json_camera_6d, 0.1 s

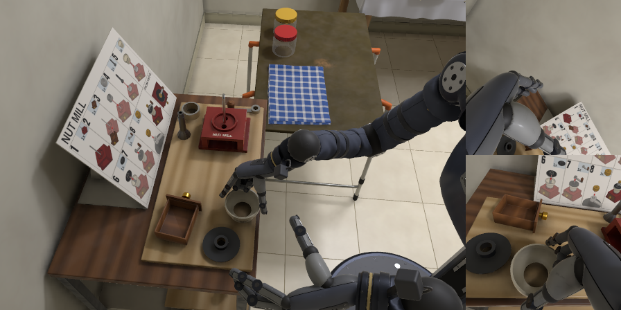R 26 118 971, -17 86 49, -91 -33 26, 70, tips 15 -11 123, 15 104 124, 6 44 68, -10 41 59, -22 41 54. L 51 140 569, -60 -58 56, 75 -65 13, 96, tips 15 12 123, 21 -106 124, 4 -106 125, -13 -107 122, -28 -104 102. Base. Camera 900, -1 -61 -80
{"right": {"position": [0.026, 0.118, 0.971], "rotation": [-0.379, 0.401, -0.834, -0.910, -0.327, 0.256], "gripper": 0.070, "thumb": [0.015, -0.011, 0.123], "index": [0.015, 0.104, 0.124], "middle": [0.006, 0.044, 0.068], "ring": [-0.010, 0.041, 0.059], "little": [-0.022, 0.041, 0.054]}, "left": {"position": [0.051, 0.140, 0.569], "rotation": [-0.287, -0.494, -0.821, 0.750, -0.649, 0.128], "gripper": 0.096, "thumb": [0.015, 0.012, 0.123], "index": [0.021, -0.106, 0.124], "middle": [0.004, -0.106, 0.125], "ring": [-0.013, -0.107, 0.122], "little": [-0.028, -0.104, 0.102]}, "base": [0.000, 0.000, 0.000]}

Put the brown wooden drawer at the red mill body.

{"right": {"position": [0.027, 0.105, 0.960], "rotation": [-0.378, 0.401, -0.835, -0.910, -0.327, 0.255], "gripper": 0.071, "thumb": [0.015, -0.012, 0.123], "index": [0.015, 0.106, 0.124], "middle": [0.006, 0.044, 0.073], "ring": [-0.010, 0.040, 0.064], "little": [-0.021, 0.040, 0.057]}, "left": {"position": [0.051, 0.140, 0.569], "rotation": [-0.286, -0.494, -0.821, 0.750, -0.648, 0.128], "gripper": 0.096, "thumb": [0.015, 0.012, 0.123], "index": [0.021, -0.106, 0.124], "middle": [0.004, -0.106, 0.125], "ring": [-0.013, -0.107, 0.122], "little": [-0.028, -0.104, 0.102]}, "base": [0.000, 0.000, 0.000]}
